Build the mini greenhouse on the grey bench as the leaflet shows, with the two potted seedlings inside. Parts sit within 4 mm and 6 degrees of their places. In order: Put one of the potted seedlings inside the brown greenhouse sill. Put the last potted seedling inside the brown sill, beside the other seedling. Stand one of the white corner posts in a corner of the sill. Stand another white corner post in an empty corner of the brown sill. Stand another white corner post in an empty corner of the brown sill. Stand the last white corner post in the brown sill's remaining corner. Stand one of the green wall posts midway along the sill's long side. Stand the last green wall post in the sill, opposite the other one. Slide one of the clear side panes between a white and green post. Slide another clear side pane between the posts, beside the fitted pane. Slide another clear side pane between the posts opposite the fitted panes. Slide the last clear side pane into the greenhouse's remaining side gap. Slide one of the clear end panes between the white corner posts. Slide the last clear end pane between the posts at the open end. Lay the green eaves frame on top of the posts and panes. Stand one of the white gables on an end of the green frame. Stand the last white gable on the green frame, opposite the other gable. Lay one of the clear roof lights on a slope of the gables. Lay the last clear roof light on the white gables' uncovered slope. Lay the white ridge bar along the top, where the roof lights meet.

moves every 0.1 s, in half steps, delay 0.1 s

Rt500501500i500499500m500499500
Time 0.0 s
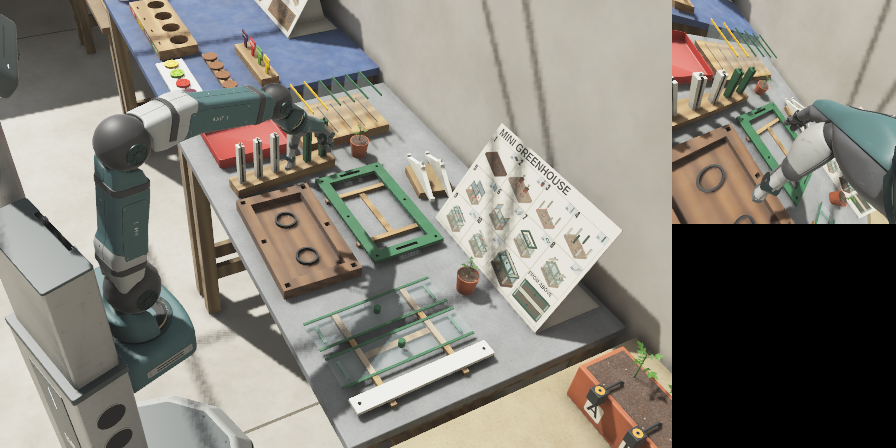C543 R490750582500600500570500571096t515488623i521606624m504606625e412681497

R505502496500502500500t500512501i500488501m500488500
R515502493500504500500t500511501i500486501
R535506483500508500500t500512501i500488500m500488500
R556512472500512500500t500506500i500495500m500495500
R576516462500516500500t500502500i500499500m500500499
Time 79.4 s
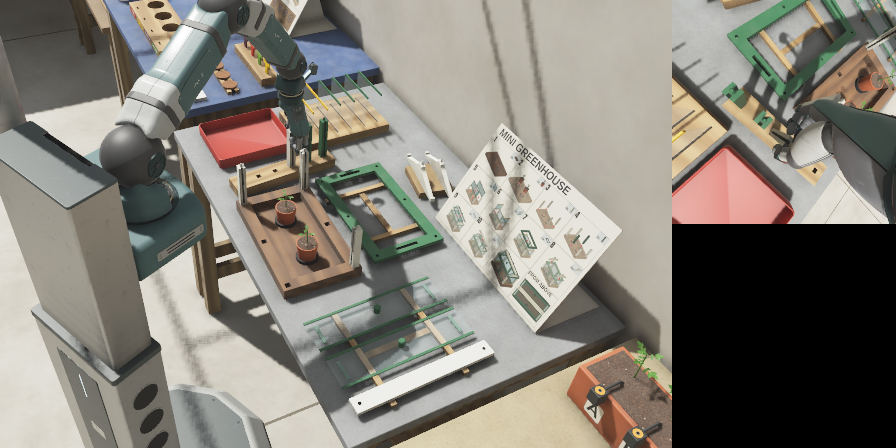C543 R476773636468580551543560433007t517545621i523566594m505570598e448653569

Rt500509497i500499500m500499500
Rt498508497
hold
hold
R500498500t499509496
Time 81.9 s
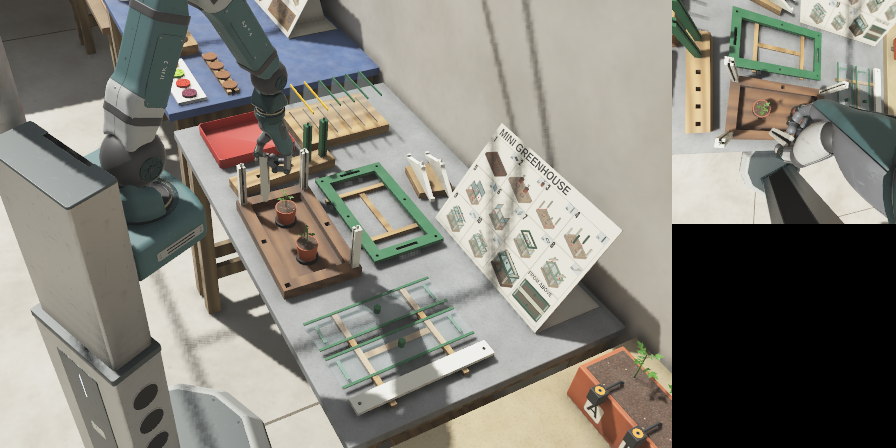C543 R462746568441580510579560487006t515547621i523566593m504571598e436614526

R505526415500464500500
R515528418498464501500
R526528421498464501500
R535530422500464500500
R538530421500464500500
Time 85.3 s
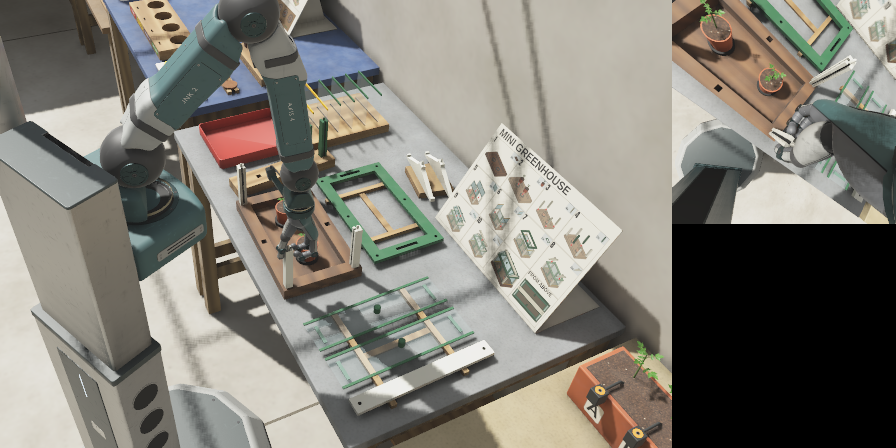C543 R478772521445580476573560532006t515547621i523566593m504571598e467627515

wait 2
Rt503489503i500499500m500499500
hold
Rt504487504i500501500
Rt501490502i500501500m500501500
Rt500495501
Rt500498500
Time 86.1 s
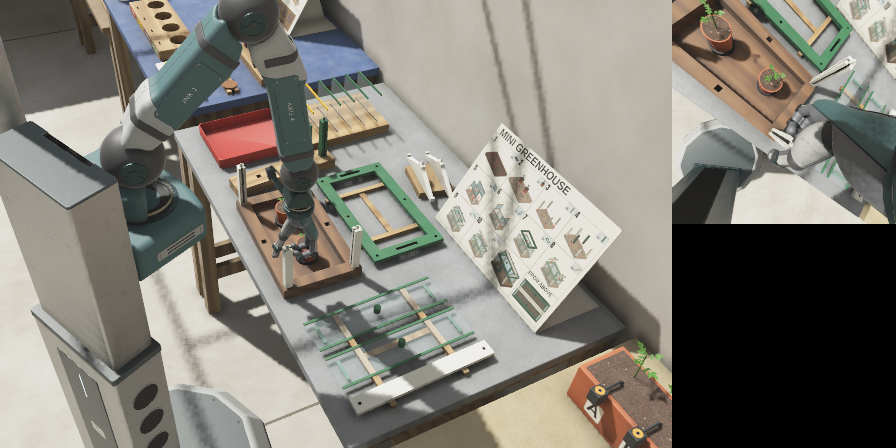C543 R478772521445580476573560532019t519534625i523566593m504570598e467627515

Rt501501500
hold
Rt503502500
Rt504500500
hold
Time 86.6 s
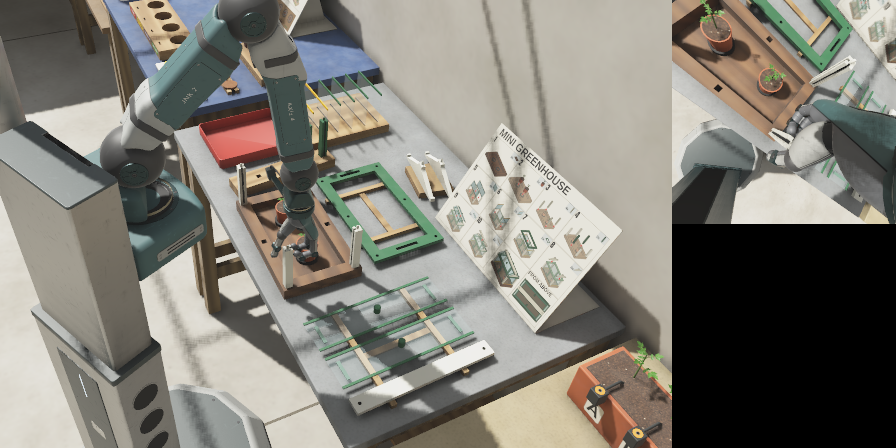C543 R478772521445580476573560532020t520533625i523566593m504571598e467627515

Rt503499500
hold
R501498502
R501494502
R503482501
R503468501
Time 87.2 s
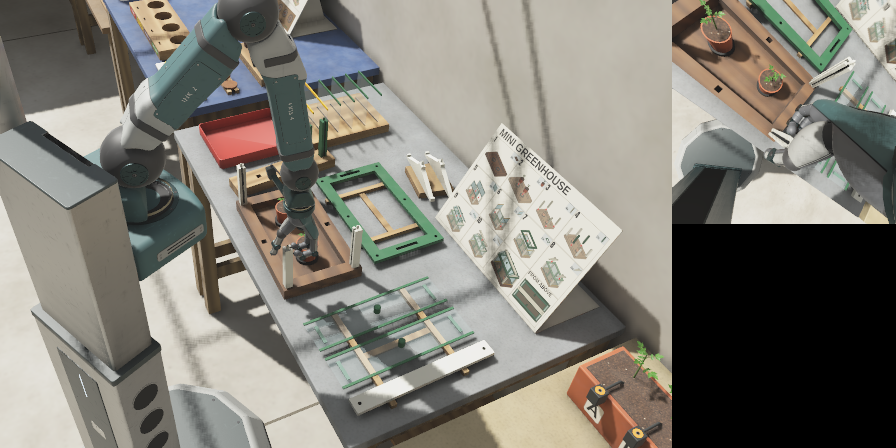C543 R479771521445580476573560532021t524533625i523566593m504571598e466627515

R501454504500498500500
R501446510500494500500
R499452523500486500500
R499464536500476500500
R500480548500470500500
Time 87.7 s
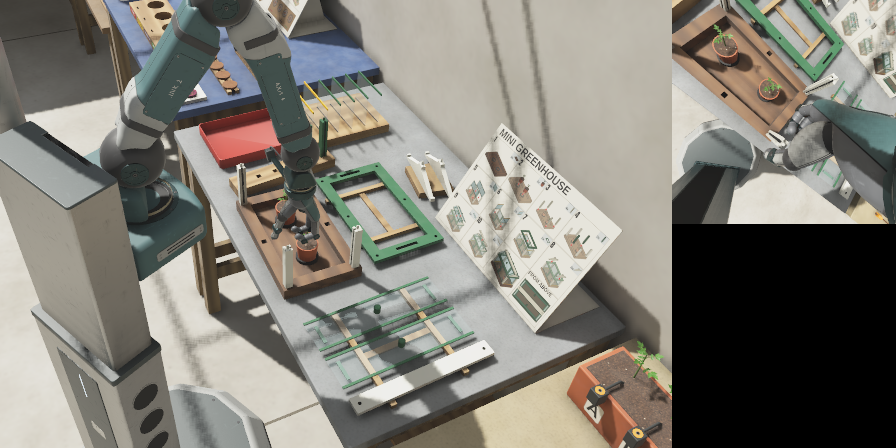C543 R479760524447580473572559536021t524533625i523566593m504571598e455619514

R501492556500466500500
R502498560499462503500
R501498565498462501500
R502498566500464500500
R502498566500464500500
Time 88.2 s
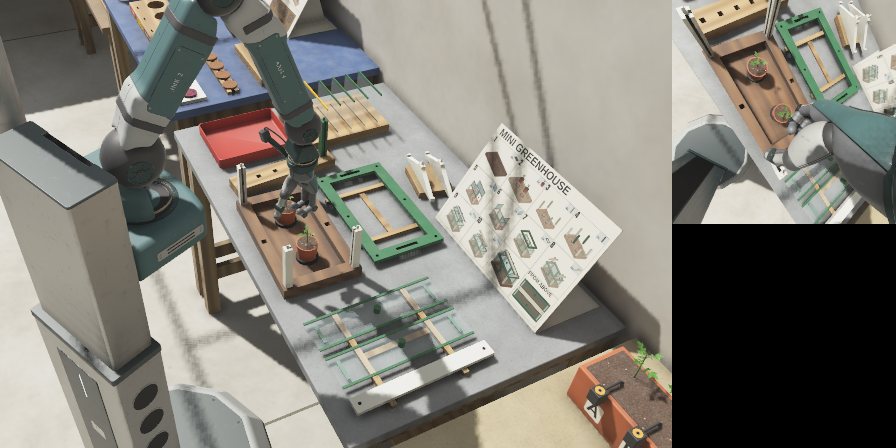C543 R480757538458580457556560557021t524533625i523566593m504571598e452619522

R504498568500464500500
R505500572500464500500
R505498576502464499500
R503498579502462499500
R504498580502464499500
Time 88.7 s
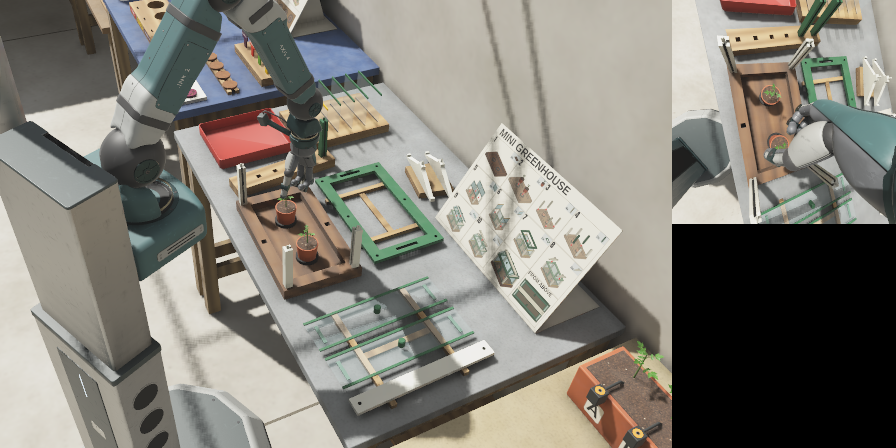C543 R482757557475580445533560573021t524533625i523566593m504571598e452623533

R504498582500464500500
R506498588500464500500
R507498592500464500500
R508498594500462500500
R507498596502462499500
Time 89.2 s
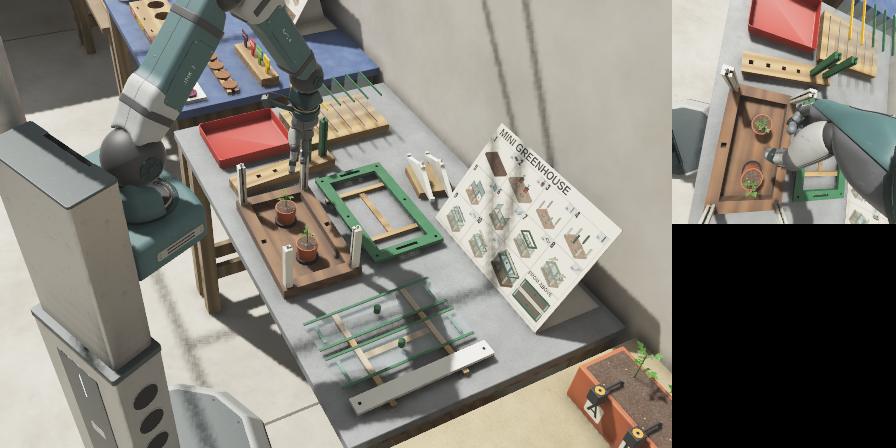C543 R484756580495580440506560580021t524533625i523566593m504571598e451629545

R508496600502464499500
R508496602502466499500
R508498602500466500500
R507498603500466500500
R507500605502466499500
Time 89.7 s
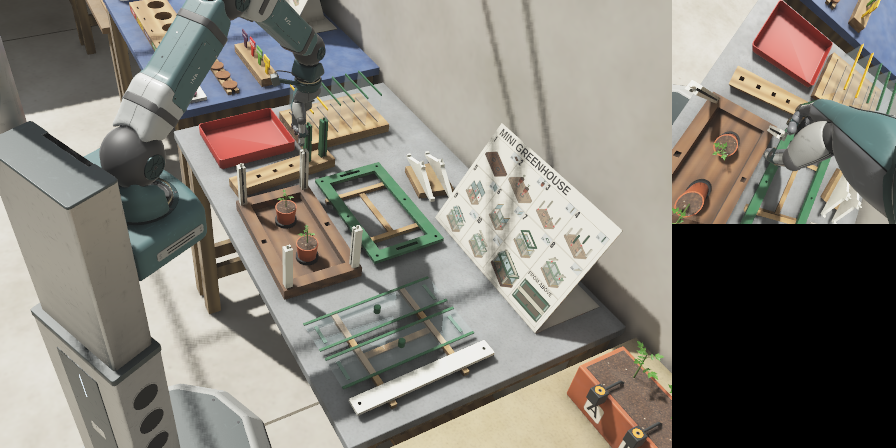C543 R487755607516580442479560577021t524533625i523566593m504571598e451641558

R508502602502468499500
R507510590502474499500
R504516574502478499500
R505516549502484499500
R502514527502492499500
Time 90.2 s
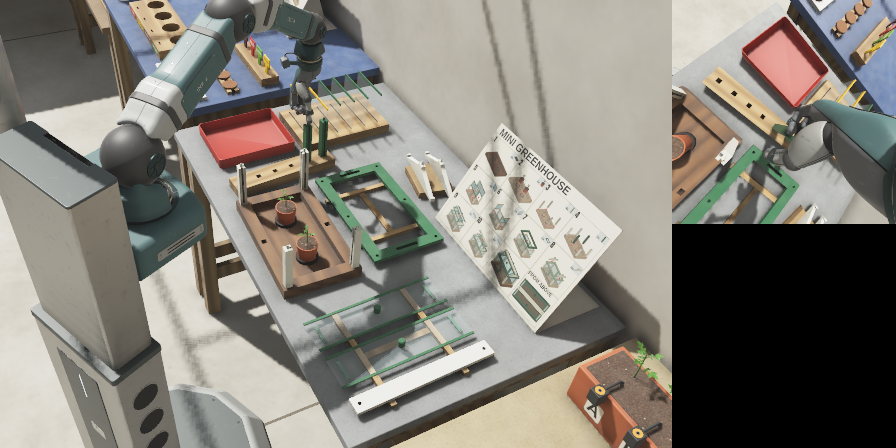C543 R490757633531580448459560569021t524533625i523566593m504571598e451660571

R501508510
hold
hold
hold
hold
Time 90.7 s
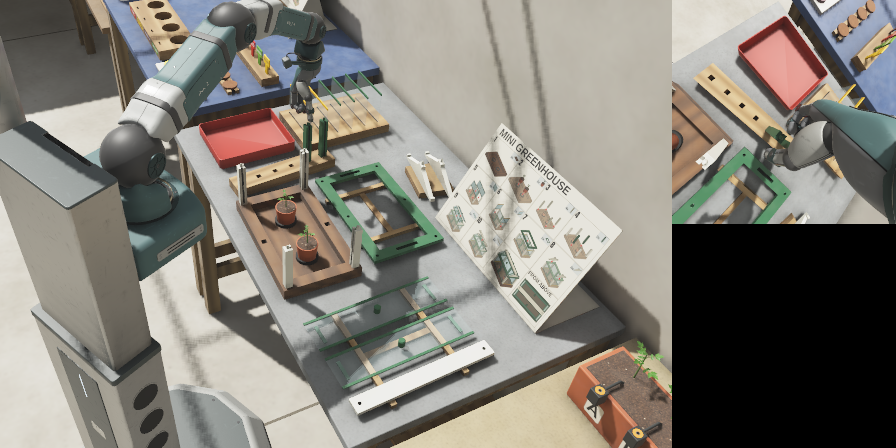C543 R490759637533580450457560568021t524533625i523566593m504571598e451664573

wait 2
R501504502500498500500
R499512504498498501500
R499528504498498501500
R499542503
R498548501
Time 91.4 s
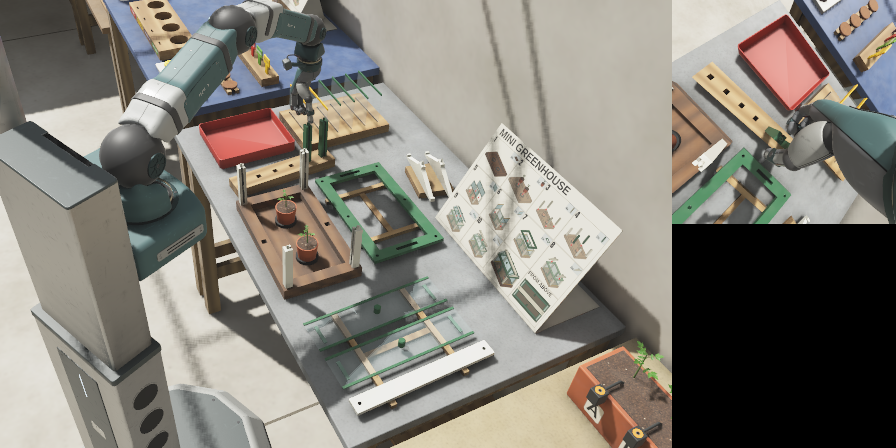C543 R490762637533580450456560567021t524533625i523566593m504571598e451667574

R499546498
R501536497
R502524499
R501512497
R501506496
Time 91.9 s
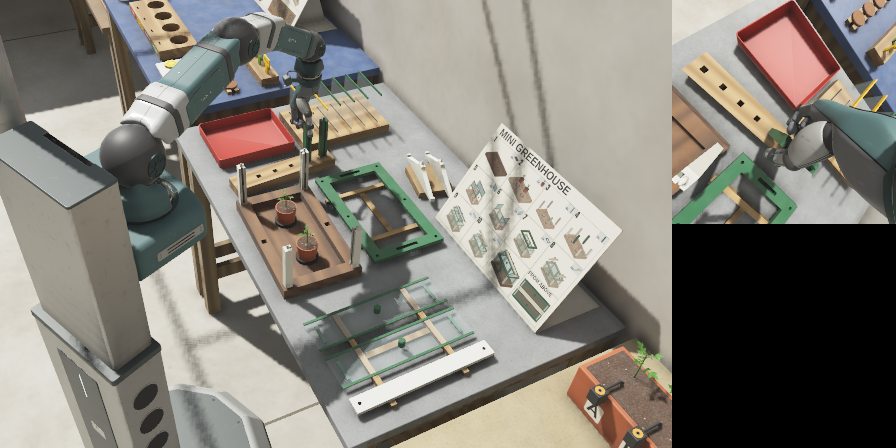C543 R490772637533580450456560567021t524533625i523566593m504571598e452674576

hold
R502500499
hold
hold
Rt493509498
Rt494514496
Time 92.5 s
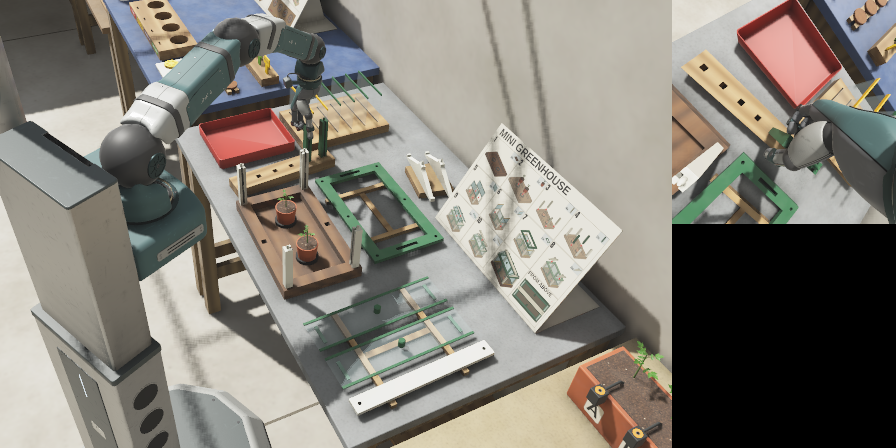C543 R490773637533580450456560567021t524533625i523566593m504571598e452674575

Rt495514495
Rt499513495
Rt500512495
Rt500511495
Rt501509496i500499500m500499500
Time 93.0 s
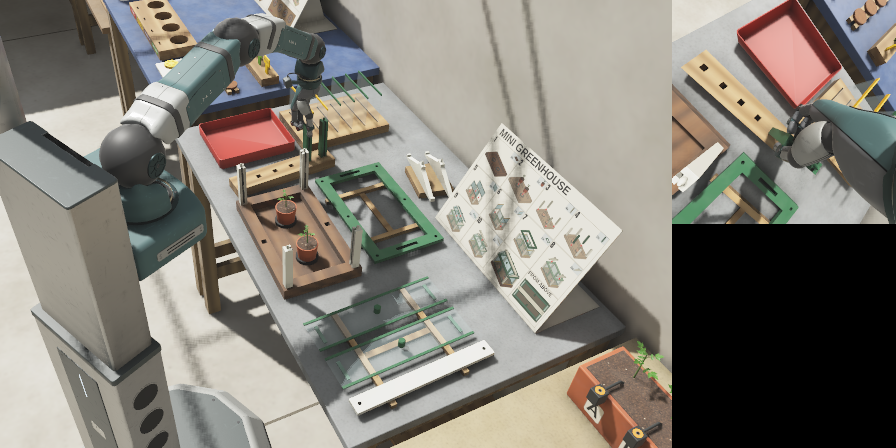C543 R490773637533580450456560567007t517548620i523567593m504572598e452674575

Rt500509496
Rt499509496
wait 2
R500496500
R500492500
R500484500
R499474498
R503460495
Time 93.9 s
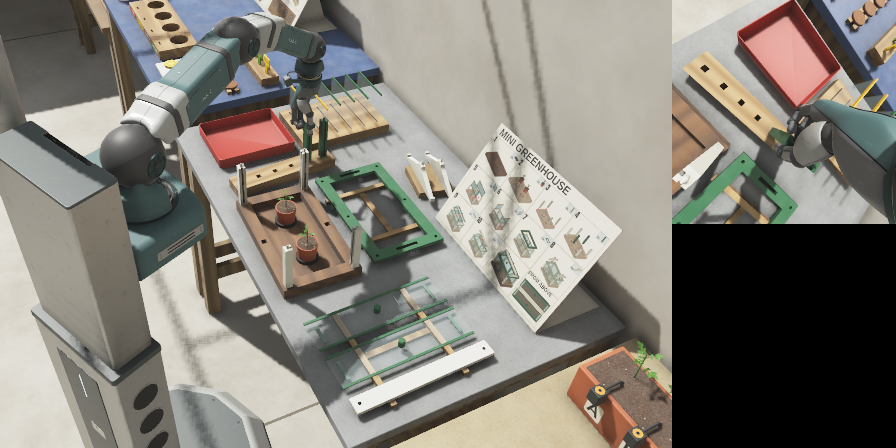C543 R490771637533580450456560567006t516548620i523567593m504572598e452673575

R507450487
R512442471
R517436455500502500500
R525436440
R531440430498504501500
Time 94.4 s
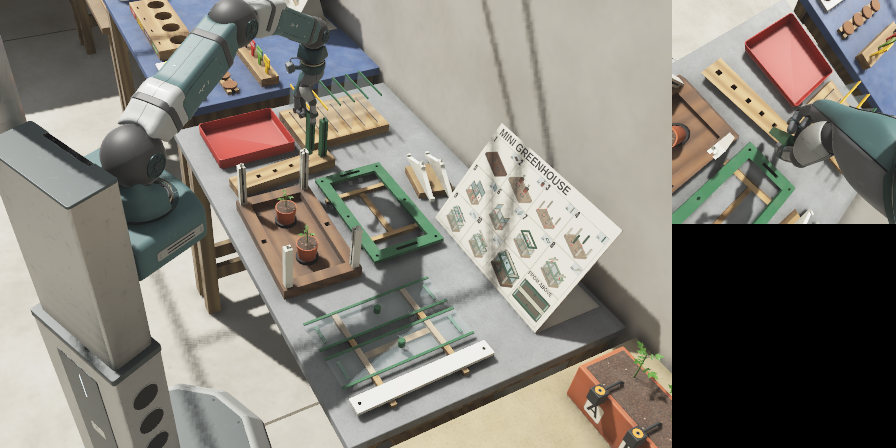C543 R493758631533580450456560567006t516548620i523567593m504572598e452659570

R530442426
R530444426498504501500
R526458423498506501500
R524478421
R521506418500504500500
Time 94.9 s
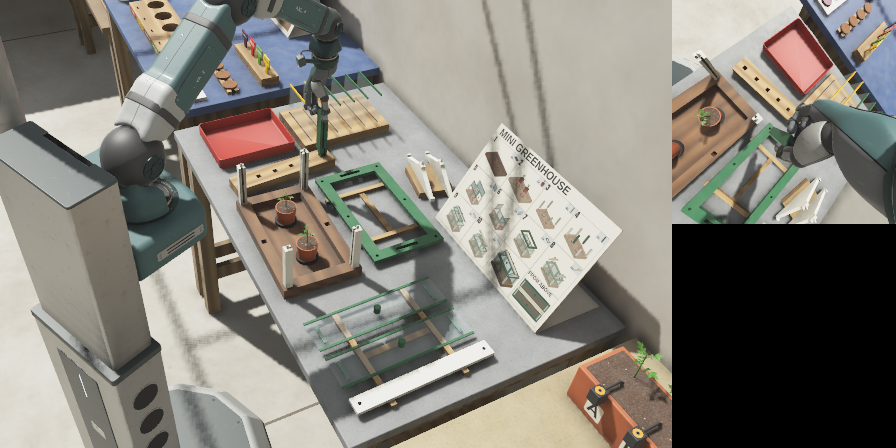C543 R500743611531580449458560568006t516548620i523567593m504572598e453641557

R518528417500504500500
R514542416498504501500
R512548417498504501500
R510552417500504500500
R507552422500504500500
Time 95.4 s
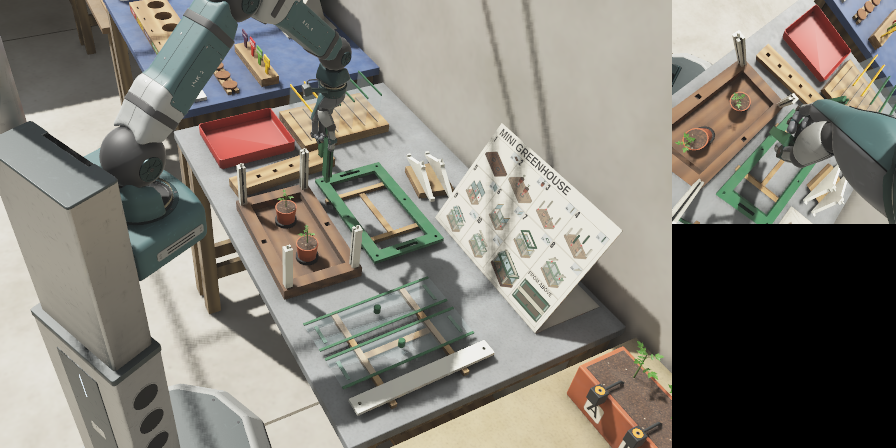C543 R504751588529580447461560570006t516548620i523567593m504572598e457635548

R505550434500504500500
R503548449500504500500
R503538468
R500526485
R499512496
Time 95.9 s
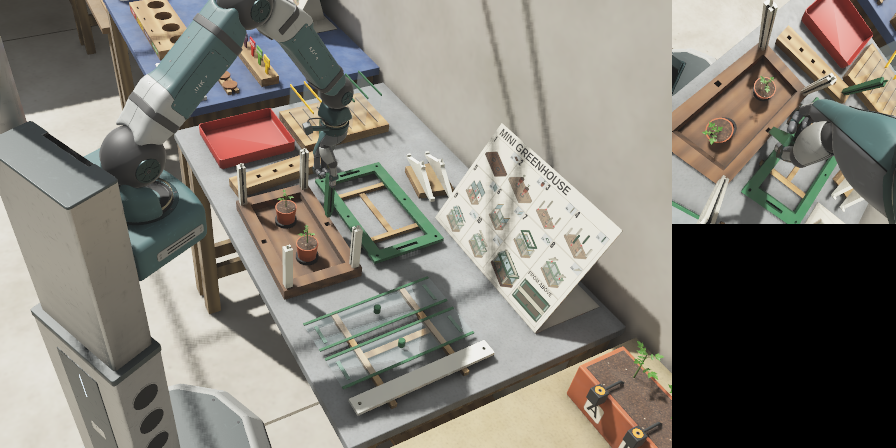C543 R506763572528580447463560571006t516548620i523567593m504572598e462637544

R500504500
hold
hold
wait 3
R499500498500502500500
R499500496500506500500
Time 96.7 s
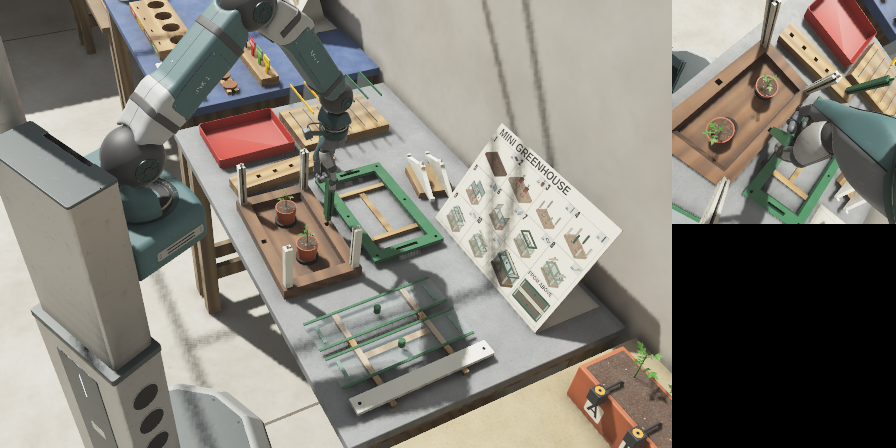C543 R506765572528580447463560571006t516548620i523567593m504572598e463638544

R499502496500508500500
R499506496500508500500
R499510498
R499512498500502500500
R500512500
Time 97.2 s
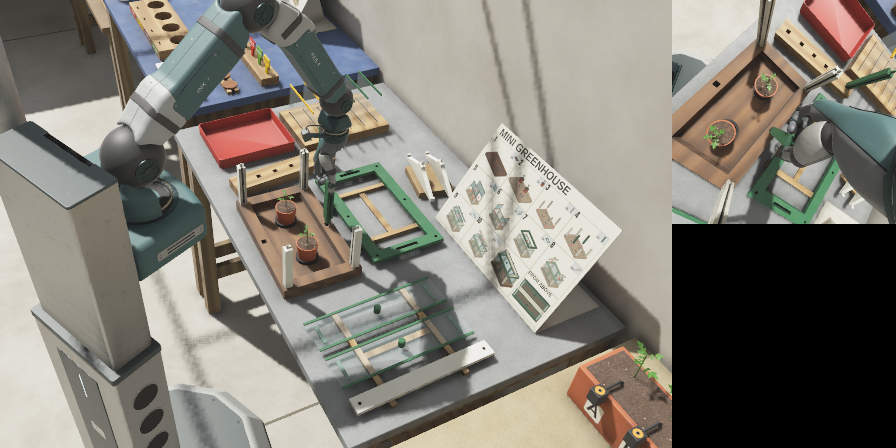C543 R505767571525580445467560573006t516548620i523567593m504572598e463638544

R500510500
R500510500
R498510501
R499512503
R499512503
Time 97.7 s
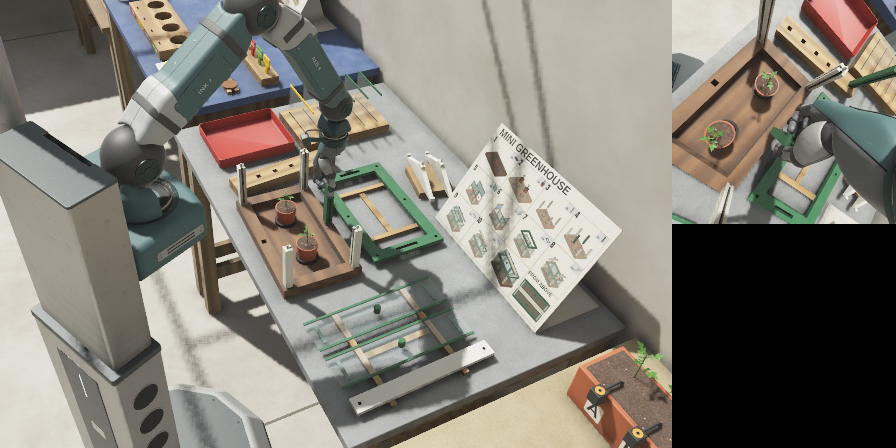C543 R505770571525580445468560573006t516548620i523567593m504572598e465640545

R498510501
R500506500
R500504500
hold
hold
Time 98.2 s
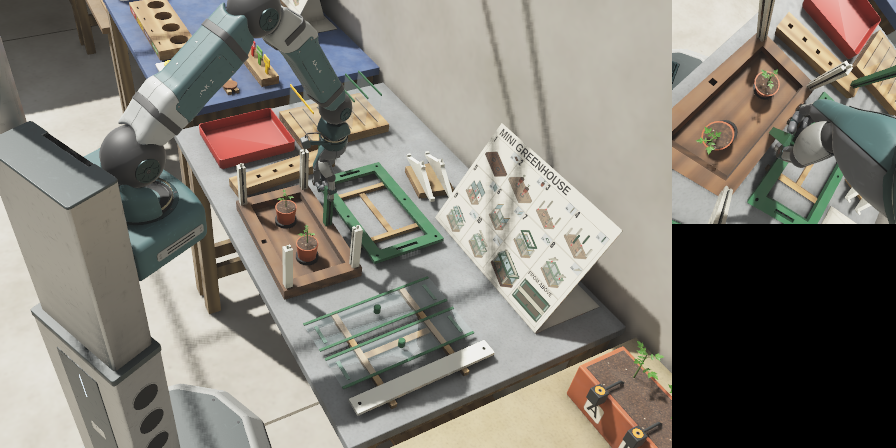C543 R505772571525580445467560573006t516548620i523567593m504572598e465642546

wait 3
Rt502489504i500499500m500499500
Rt502487504
Rt502486504i500501500
Ri500501500m500501500
Rt500498500
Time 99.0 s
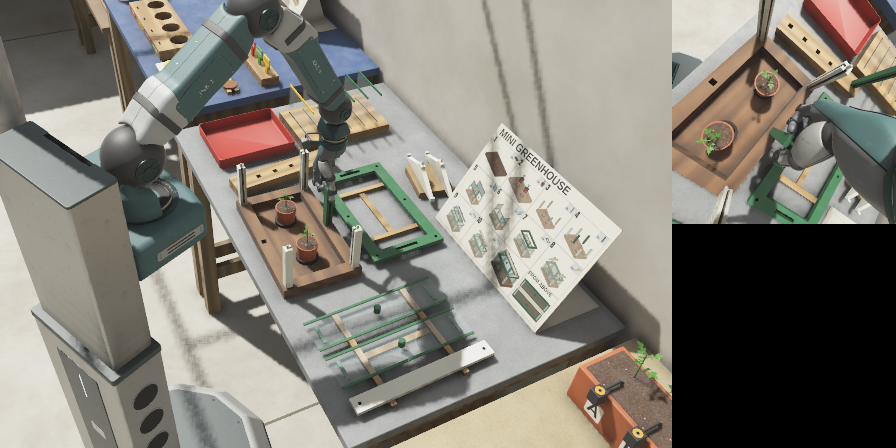C543 R505772571525580445467560573018t518536624i523567593m504571598e465642546

Rt501500500
Rt501501500
Rt502502499
Rt503501500
Rt503500500
Rt503499501
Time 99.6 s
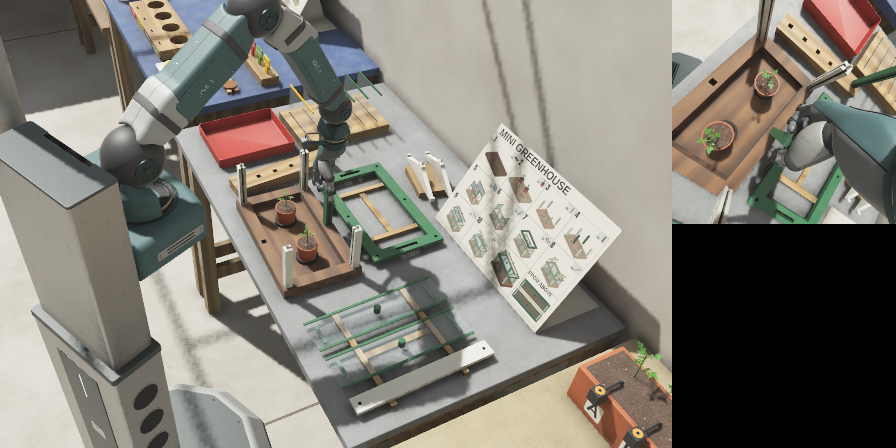C543 R505772571525580445467560573018t520536624i523567593m504572598e465642546

Rt503499501
Rt502499501
R498498501t501499500
R499494503
R499482503
R499468504
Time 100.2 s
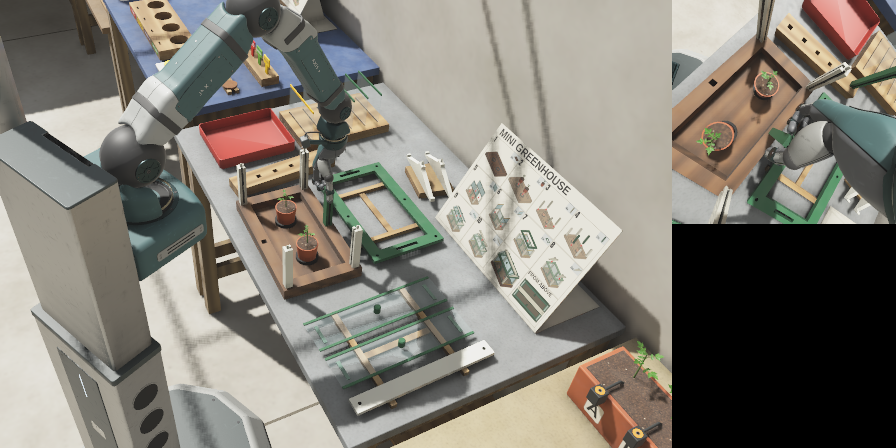C543 R505771572525580445467560573020t524534625i523567593m504572598e465641546

R498452507500496500500
R500444515500488500500
R502452533498474501500
R502466554498458501500
R502482573500444500500
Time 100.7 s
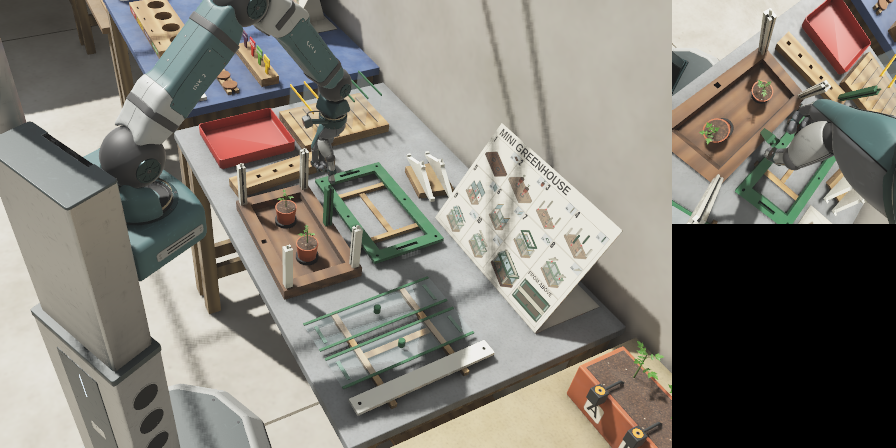C543 R505759577532580449457560567020t524534625i523567593m504572598e460635544

R501494584500436500500
R499500590500432500500
R500502596500432500500
R499502599500432500500
R498500601500432500500
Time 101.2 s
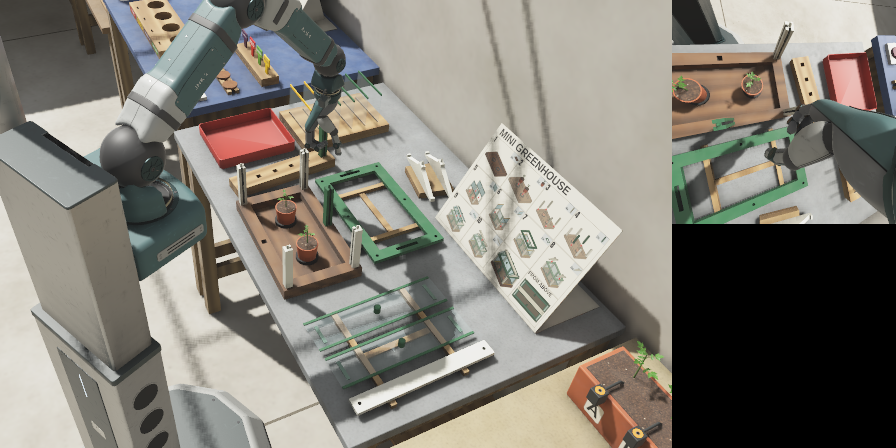C543 R506757602555580476426560531020t524534625i523567593m504572598e457641554

R494500602502432499500
R492500603502432499500
R492500603502434499500
R492502603500436500500
R489504593500442500500
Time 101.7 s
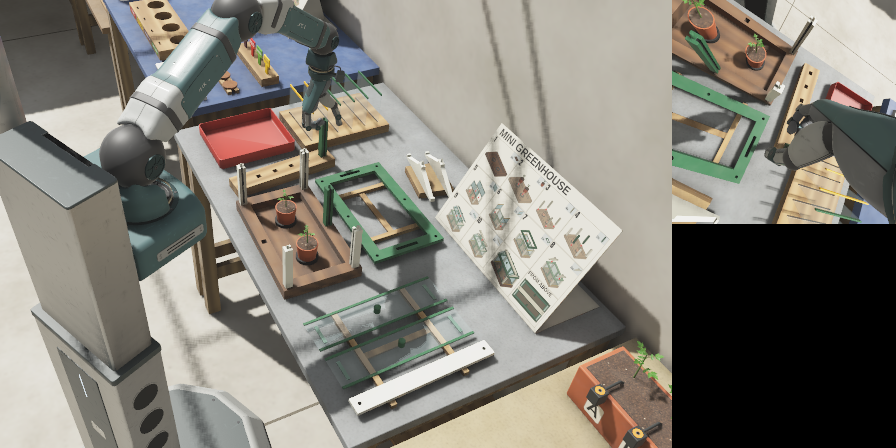C543 R505757631558580514422560481020t524534625i523567593m504572598e455655566

R489506579502450499500
R494508554502466499500
R497508530502480499500
R500506513
hold
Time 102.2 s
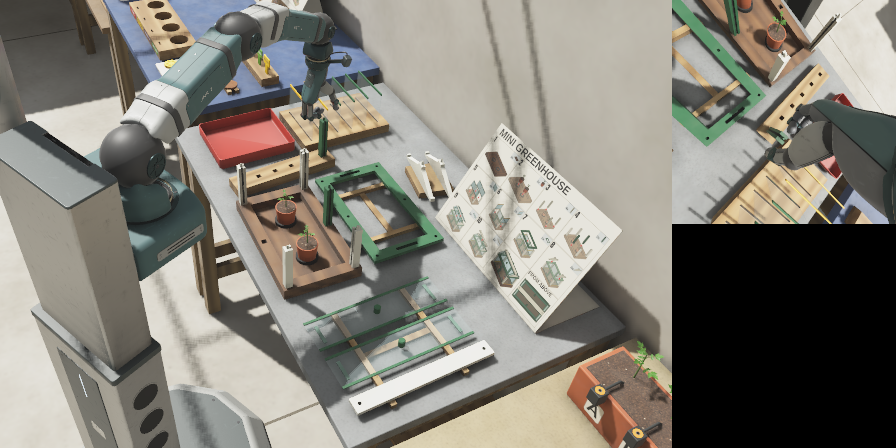C543 R503759648550580532433559456020t524534625i523567593m504572598e453670573

hold
hold
hold
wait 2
R497506499
R496518499502498499500
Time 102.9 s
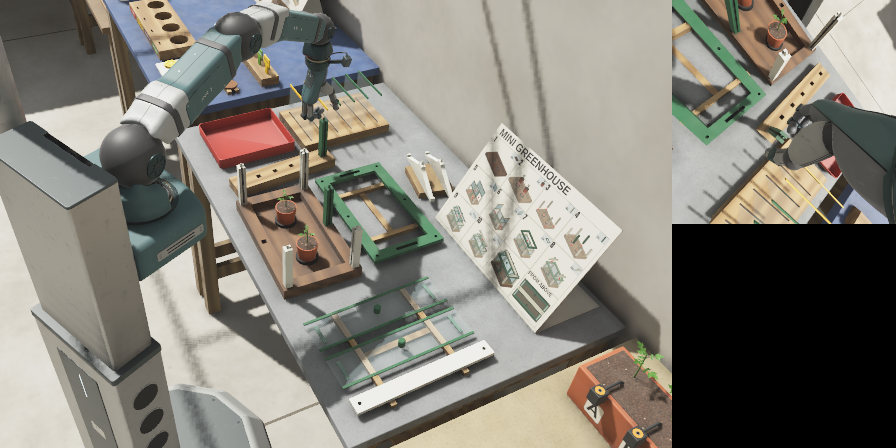C543 R503760648550580533433560456020t524534625i523567593m504572598e453670574

R496538499
R496552499
R498552501
R501540502
R503522501
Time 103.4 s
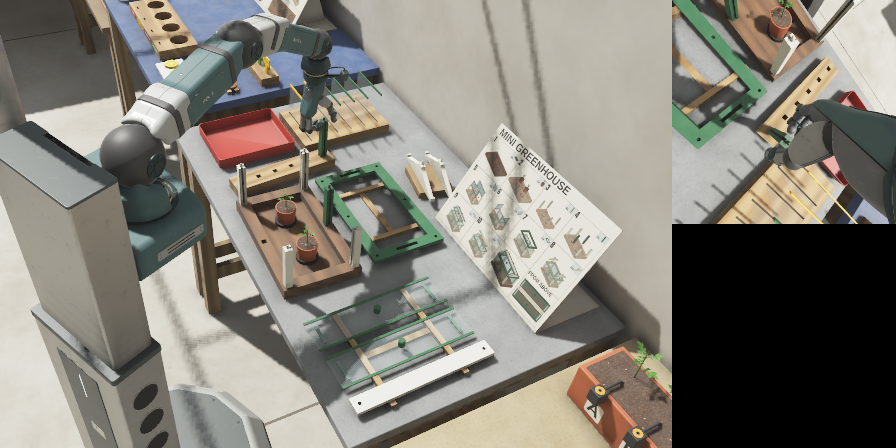C543 R502771648550580533433560456020t524534625i523567593m504572598e454675575

R504510501
hold
hold
hold
Rt493510498
Rt494514495
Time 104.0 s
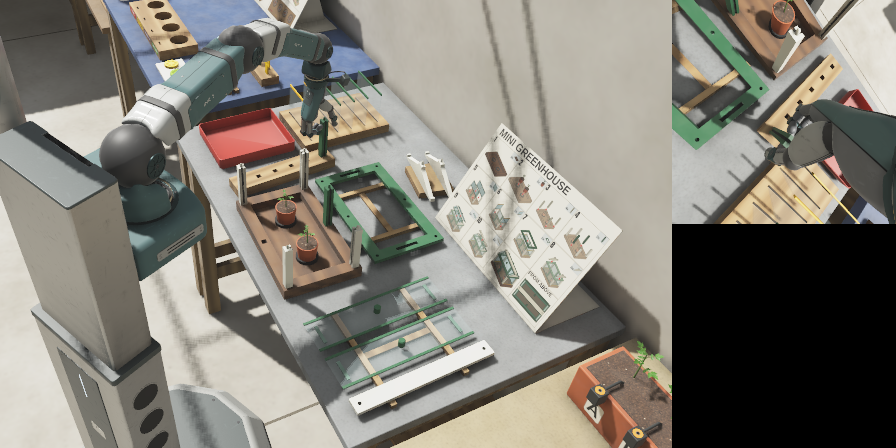C543 R502773648550580534434560456020t524534625i523567593m504572598e454678575

Rt495514495
Rt500513495
Rt501512495
Rt501511495
Rm500499500
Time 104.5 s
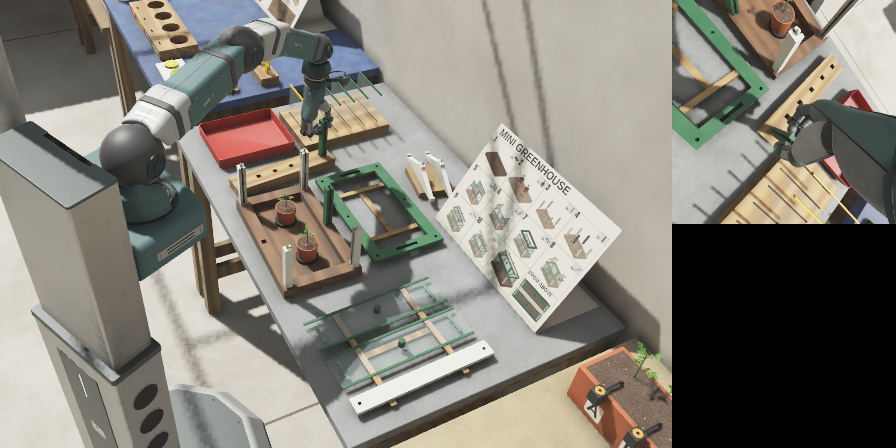C543 R502773648550580534434560456007t518549620i523569593m504573598e454678575

Rt499509495i500498500
hold
hold
R500496500
R500492500
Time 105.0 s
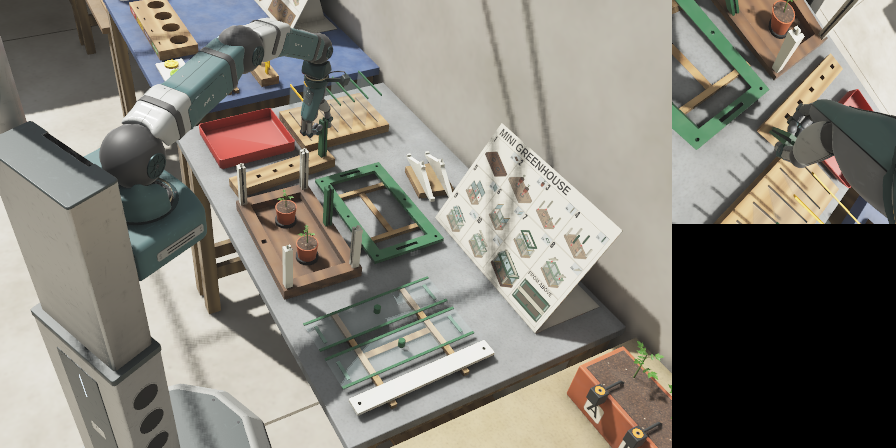C543 R502773648550580533434560456006t517549619i523569593m504573598e454678575

R500482500
R499470498
R498456492
R495444485
R489432470
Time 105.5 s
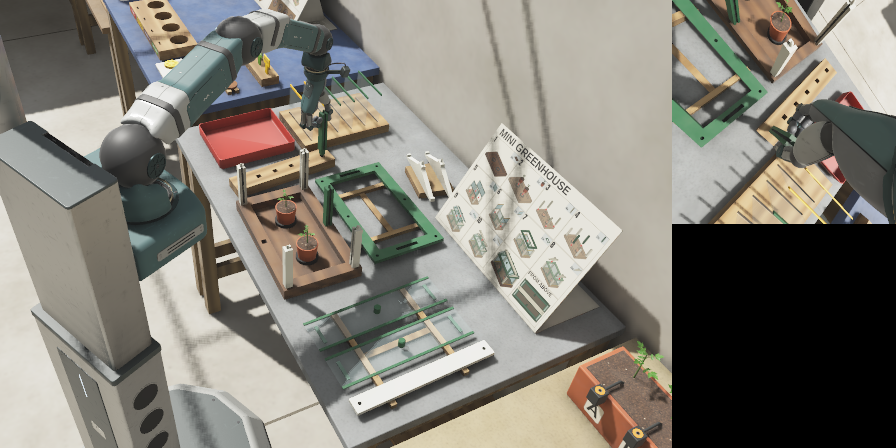C543 R502765647550579534434561456006t516549619i523568593m504573597e453673574

R484424455
R479422439
R477424432
R474426430
R474426430
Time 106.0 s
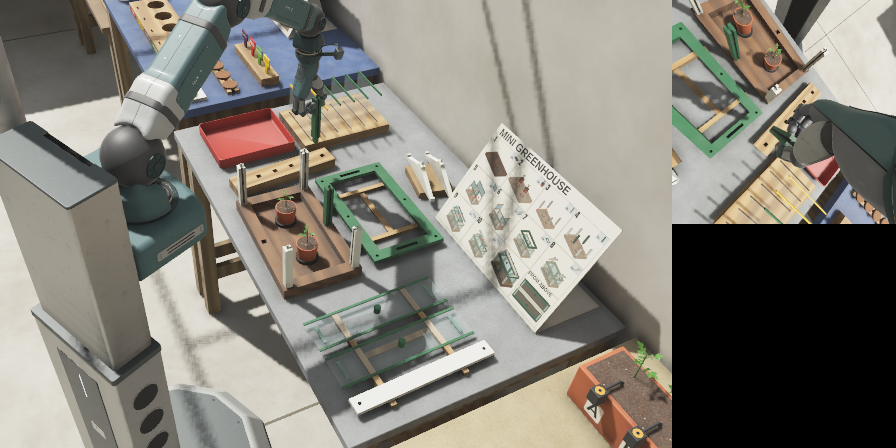C543 R497745633551579534434561456006t516549619i523568593m504573597e449647564

R475432426498502501500
R475442424
R471460421
R470480417498502501500
R468504411
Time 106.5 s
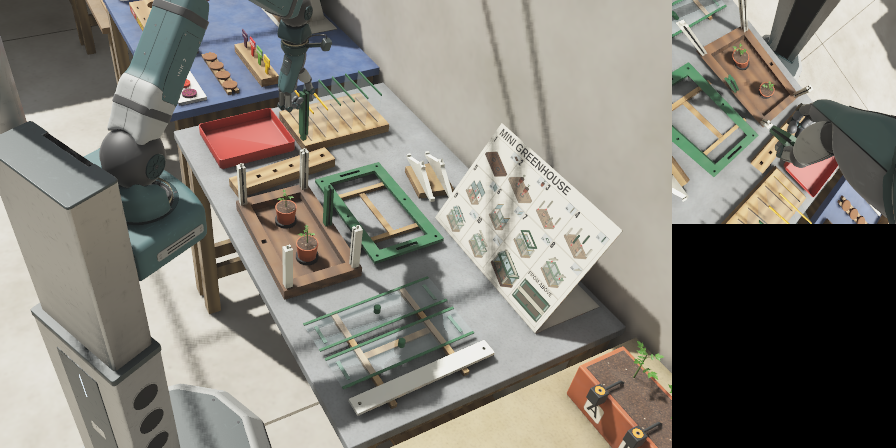C543 R489730613551579534434561457006t516549619i523568593m504573597e441626548

R468522409498504501500
R465530408
R465534406498504501500
R467536406498504501500
R467538408498504501500
